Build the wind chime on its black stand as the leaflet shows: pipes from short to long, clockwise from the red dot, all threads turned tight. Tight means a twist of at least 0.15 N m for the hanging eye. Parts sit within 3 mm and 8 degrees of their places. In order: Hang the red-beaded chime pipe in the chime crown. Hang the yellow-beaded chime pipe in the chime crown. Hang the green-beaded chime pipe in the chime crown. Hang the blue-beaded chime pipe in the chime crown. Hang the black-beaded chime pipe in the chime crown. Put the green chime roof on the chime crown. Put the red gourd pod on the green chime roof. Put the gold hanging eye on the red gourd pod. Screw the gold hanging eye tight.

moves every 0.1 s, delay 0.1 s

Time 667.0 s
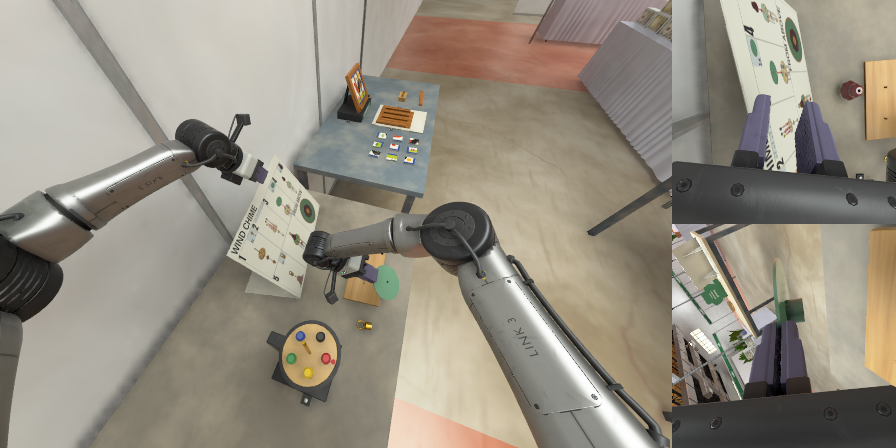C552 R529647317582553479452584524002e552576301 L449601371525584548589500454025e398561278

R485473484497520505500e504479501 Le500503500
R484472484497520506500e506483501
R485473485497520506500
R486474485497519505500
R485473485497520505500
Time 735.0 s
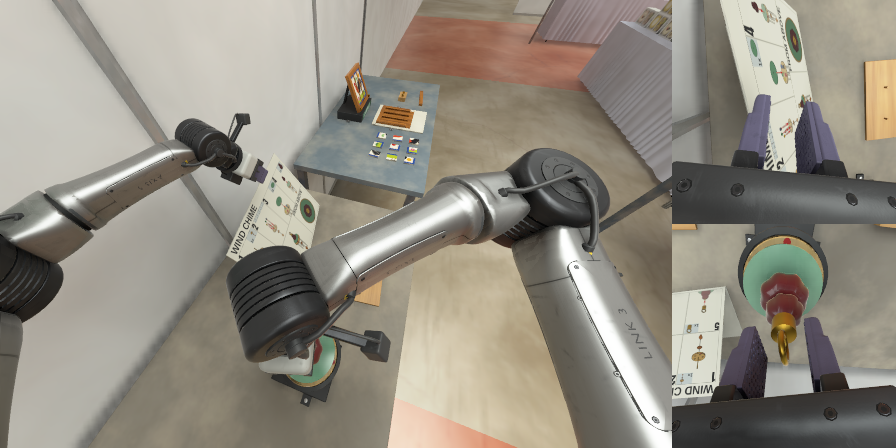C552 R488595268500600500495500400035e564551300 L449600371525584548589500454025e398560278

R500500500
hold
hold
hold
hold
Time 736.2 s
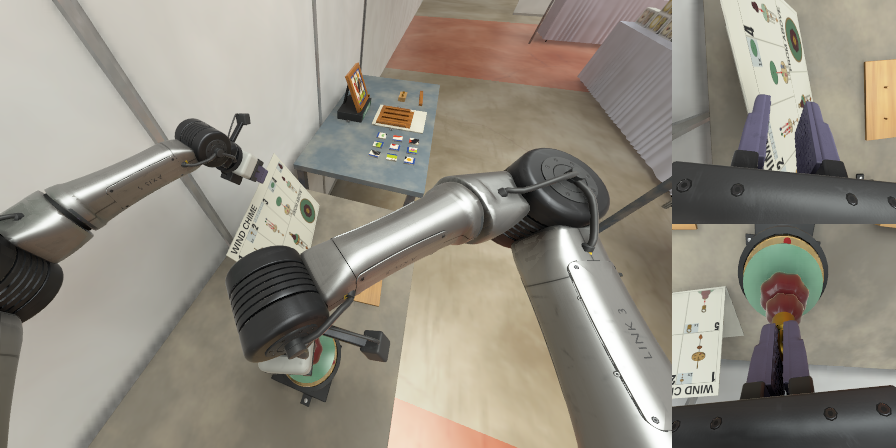C552 R488595268500600500493500400005e563551300 L449600371525584548589500454025e398560278

R500502500500557500500
R500503500500557500500e501485496
R500503500500558500500
R500503500500558500500
R500503500500558500500
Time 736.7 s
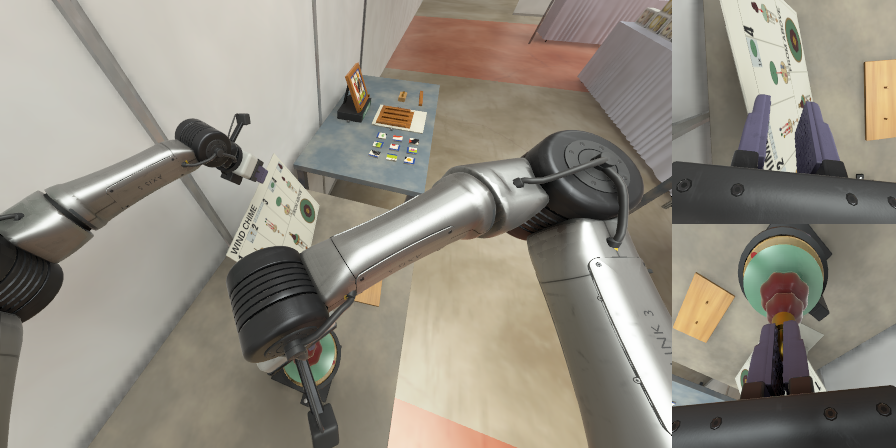C552 R488595268500600500412500452005e564545299 L449600371525584548589500454025e398560278

R500503500500558500500e500484495
R500503500500558500500
R500503500500558500500
R500503499500557500500e499484494
R500503500499557500500
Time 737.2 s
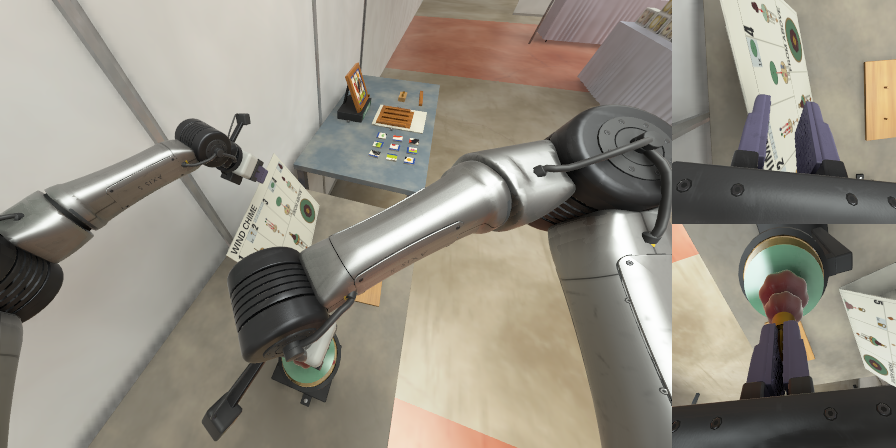C552 R488595268500600500413500550005e564537296 L449600371525584548589500454025e398560278

R500504500499558500500e498482492
R500505500500558500500
R500505500500558500500
R500506500500558500500
R500507500500558500500e495482490
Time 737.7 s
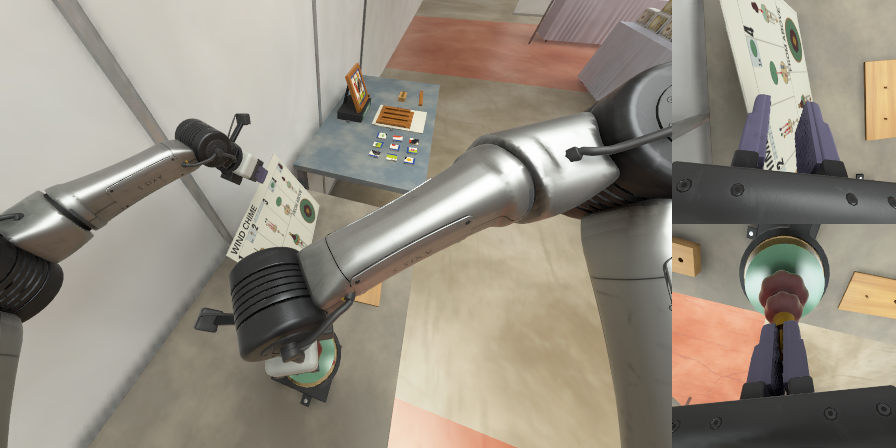C552 R488595268500600500497500600005e564528292 L449600371525584548589500454025e398560278

R500507500500557500500e493480489
R500508500500557500500e493481488
R500508500500558500500e492481488
R500508500500558500500e491481486
R500508500500554500500e490482487
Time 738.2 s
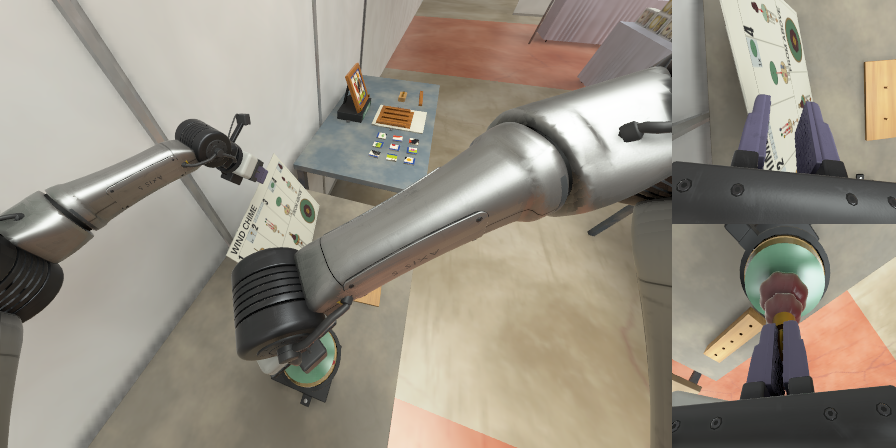C552 R488595268500600500583500555005e562517286 L449600371525584548589500454025e397561278

R500508500500536500500e492489491
hold
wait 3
R500504500
R500501500500501500515
R500500500
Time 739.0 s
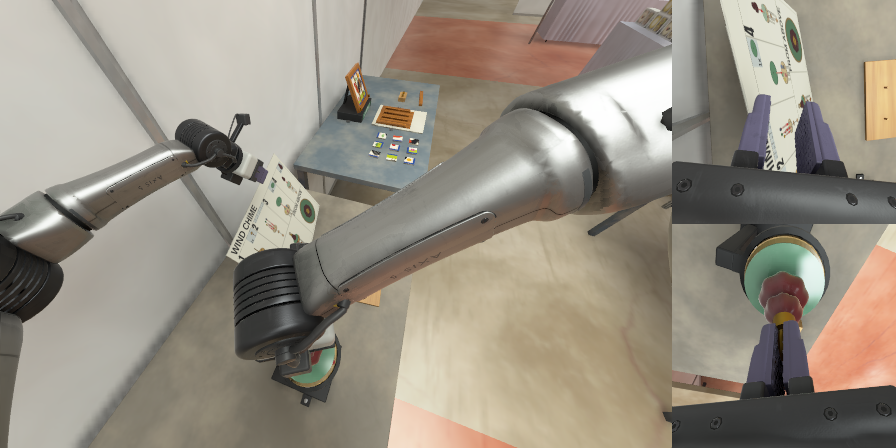C552 R488595268500600500598500518005e560511282 L449600371525584548589500454025e398560278

hold
hold
hold
hold
R500497500
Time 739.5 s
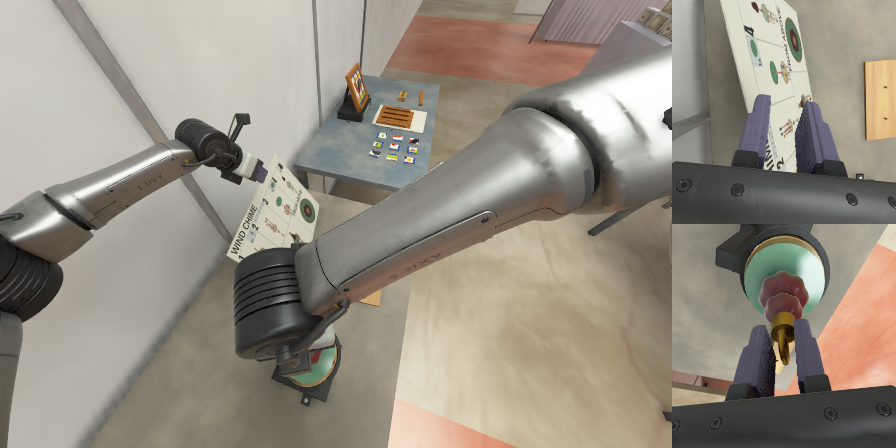C552 R488595268500600500599500517020e560511282 L449600371525584548589500454025e398560278

R501483501
R505470503501500501500
R518473513505500506500
R532484522508500511500
R541491528510500513500
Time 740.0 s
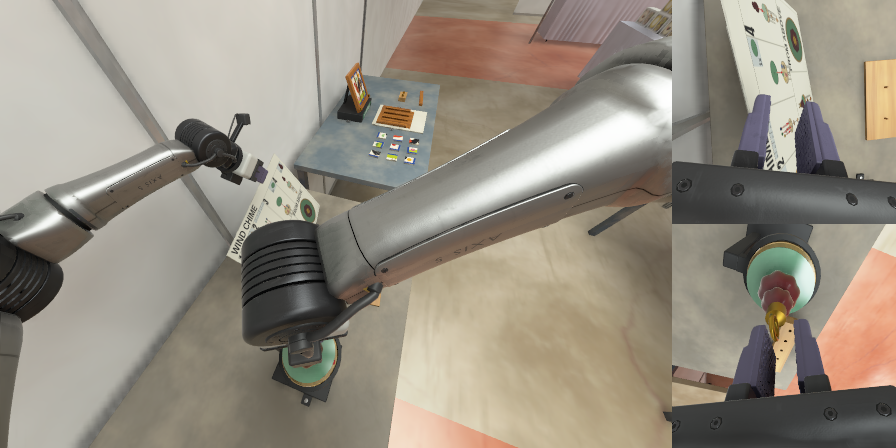C552 R493585271494600505598505517020e568508279 L449600371525584548589500454025e398560278

R542491529511500514500
R542491529512500514500
R539492527511500513500e564515480
R525495517507500508500e539510485
Re514504494
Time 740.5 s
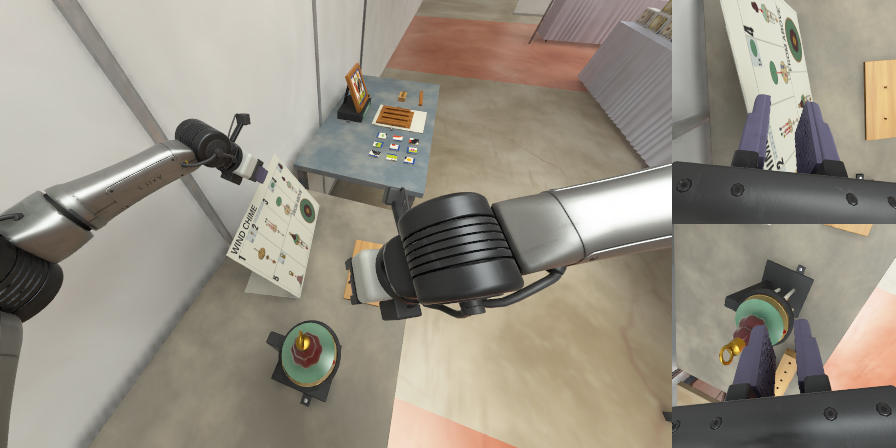C552 R514581285471593523595525520020e603513272 L449600371525584548589500454025e397560278

hold
hold
hold
hold
R500500500
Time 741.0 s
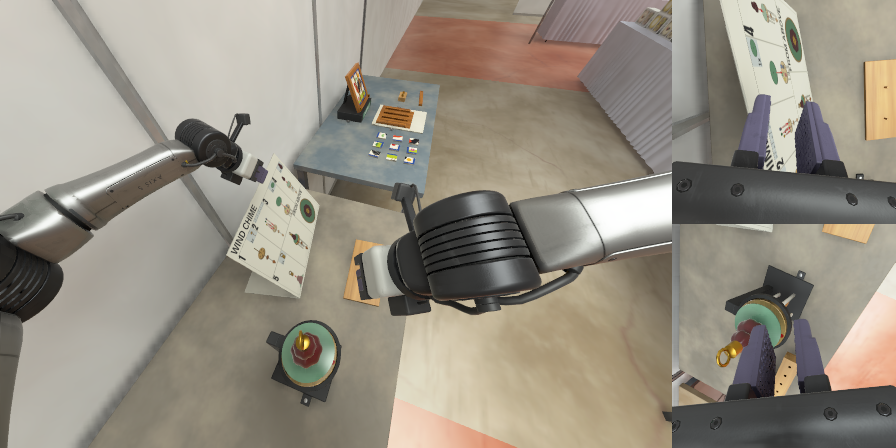C552 R514581286470592524595525520020e606514270 L449600371525584548589500454025e397560278

hold
hold
hold
hold
hold
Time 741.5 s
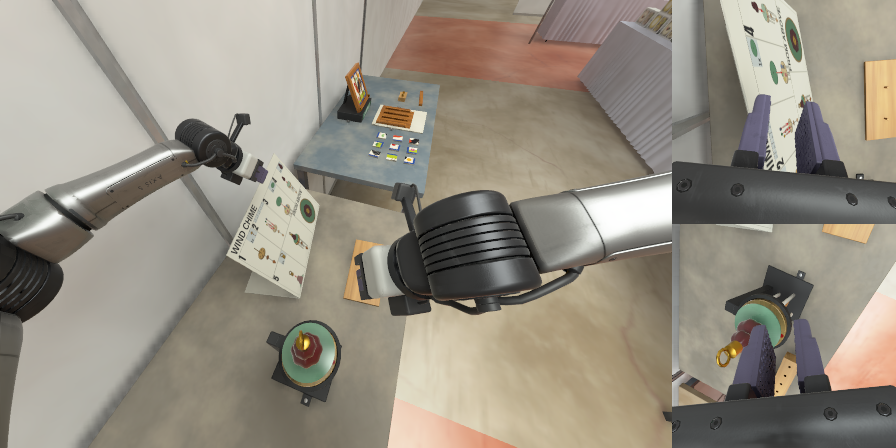C552 R514581286470592524595525520020e606514270 L449600371525584548589500454025e398560278

hold
hold
hold
hold
hold
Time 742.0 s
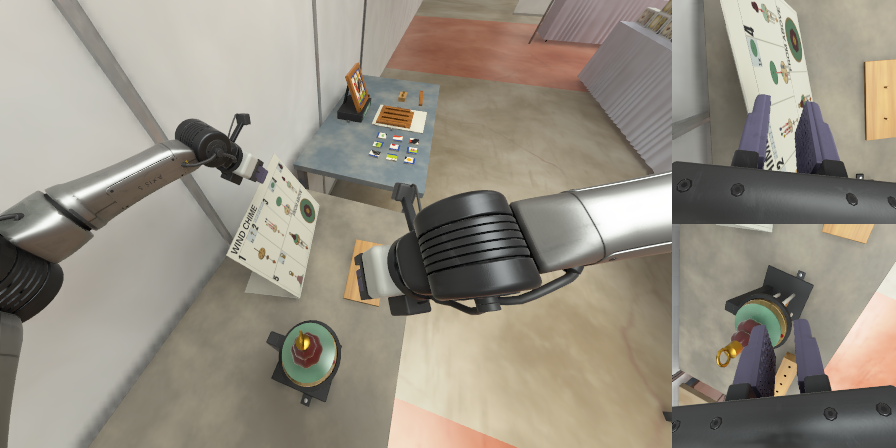C552 R514581286470592524595525520020e606514270 L449600371525584548589500454025e398560278

done
